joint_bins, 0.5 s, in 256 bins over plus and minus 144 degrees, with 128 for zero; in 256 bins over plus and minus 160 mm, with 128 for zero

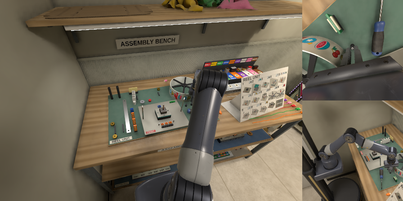R joints 32 60 51 0 69 72, 571 -321 51, 0 0 -100, -97 25 0, 13. Torso joints 519. Base. Camera 21 132 688, 69 -18 -70, -25 -97 0

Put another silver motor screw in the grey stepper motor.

128 128 128 128 127 128 30 128 128 128 128
